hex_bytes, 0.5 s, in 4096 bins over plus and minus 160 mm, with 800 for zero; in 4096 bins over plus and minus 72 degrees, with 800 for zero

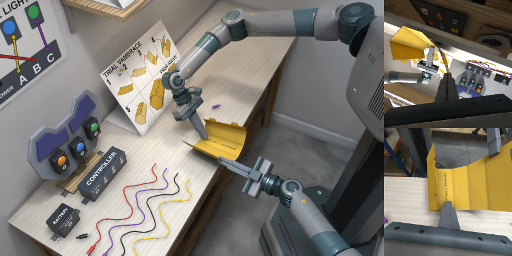R 43 1072 909, 45 83 -33, -59 0 -81, 0. L 100 994 728, -80 13 59, -47 49 -74, 1. Base. Camera 1090, 0 75 66, 100 0 0

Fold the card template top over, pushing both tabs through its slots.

7FC7FE7FF800800800FFF7D94F482A779839BEAFF8800800800
